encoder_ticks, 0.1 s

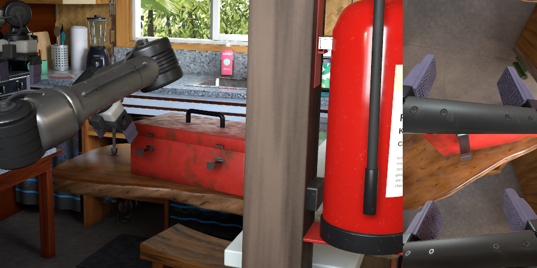R joints 107 22 -114 90 -110 67 -93, 659 -109 1113, 56 -12 -82, -22 -98 0, 94. L joints 113 26 -100 73 -70 97 -134, 608 163 1254, 0 0 -100, 0 -100 0, 94. Torso joints 387. Camera -922 -958 1506, 91 35 -22, 36 -93 1
3268,2301,750,3067,796,2813,989,94,3338,2349,909,2880,1248,3147,522,94,387

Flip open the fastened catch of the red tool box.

done
